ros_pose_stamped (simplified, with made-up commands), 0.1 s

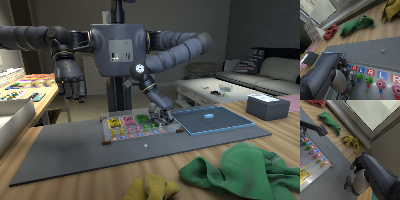R 524 -202 145, 0 0 -100, 97 26 0, 11, tips 18 28 107, 17 66 108, 6 43 74, -10 40 66, -21 39 60. L 526 73 22, -1 -1 -100, -73 -68 1, 1, tips 17 -35 107, 19 -56 108, 6 -45 65, -10 -43 57, -22 -41 52. Base. Camera 1110 -147 324, -91 28 -30, 29 96 -2
right_pose: {position: {x: 0.5244, y: -0.2022, z: 0.1447}, orientation: {x: 0.608, y: 0.794, z: 0.000, w: 0.000}}
right_gripper: {position: 0.0112}
right_thumb: {thumb_x: 0.0178, thumb_y: 0.0283, thumb_z: 0.1067}
right_index: {index_x: 0.0174, index_y: 0.0659, index_z: 0.1075}
right_middle: {middle_x: 0.0061, middle_y: 0.0433, middle_z: 0.0740}
right_ring: {ring_x: -0.0098, ring_y: 0.0400, ring_z: 0.0662}
right_little: {little_x: -0.0214, little_y: 0.0389, little_z: 0.0598}
left_pose: {position: {x: 0.5259, y: 0.0727, z: 0.0217}, orientation: {x: 0.918, y: -0.398, z: -0.002, w: 0.004}}
left_gripper: {position: 0.0005}
left_thumb: {thumb_x: 0.0174, thumb_y: -0.0349, thumb_z: 0.1066}
left_index: {index_x: 0.0189, index_y: -0.0562, index_z: 0.1083}
left_middle: {middle_x: 0.0064, middle_y: -0.0446, middle_z: 0.0645}
left_ring: {ring_x: -0.0099, ring_y: -0.0426, ring_z: 0.0573}
left_little: {little_x: -0.0218, little_y: -0.0415, little_z: 0.0519}
base: {forward: 0.0000, left: 0.0000, turn_left: 0.000}

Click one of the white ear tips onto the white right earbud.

right_pose: {position: {x: 0.5246, y: -0.2022, z: 0.1445}, orientation: {x: 0.608, y: 0.794, z: 0.000, w: 0.000}}
right_index: {index_x: 0.0166, index_y: 0.0661, index_z: 0.1075}
right_middle: {middle_x: 0.0058, middle_y: 0.0437, middle_z: 0.0734}
right_ring: {ring_x: -0.0099, ring_y: 0.0400, ring_z: 0.0658}
right_little: {little_x: -0.0216, little_y: 0.0388, little_z: 0.0595}
left_pose: {position: {x: 0.5261, y: 0.0725, z: 0.0214}, orientation: {x: 0.918, y: -0.397, z: -0.002, w: 0.004}}
left_gripper: {position: 0.0023}
left_thumb: {thumb_x: 0.0174, thumb_y: -0.0329, thumb_z: 0.1067}
left_index: {index_x: 0.0188, index_y: -0.0582, index_z: 0.1083}
left_ring: {ring_x: -0.0099, ring_y: -0.0427, ring_z: 0.0571}
left_little: {little_x: -0.0214, little_y: -0.0415, little_z: 0.0518}
